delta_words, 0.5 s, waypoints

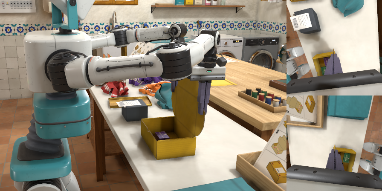R 216 383 1081, -3 100 -1, -97 -3 -24, 2. L 141 383 1369, -3 100 -1, 97 3 22, 2. Base. Camera 578, 0 29 96, 100 -1 0

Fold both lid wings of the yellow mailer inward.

R left 9 near 1 cw 11 close 2 L left 9 near 2 tipaway 1 ccw 13 close 2 B500500500
